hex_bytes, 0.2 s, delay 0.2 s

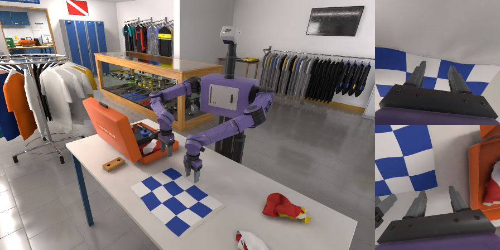R -109 655 1056, 0 100 0, -66 0 75, 56. L 42 722 920, 0 100 1, 66 1 -75, 56. Base. Camera 776, 1 41 91, 100 -2 0

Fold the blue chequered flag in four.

80080080080080080067E800800800800800800677800800800
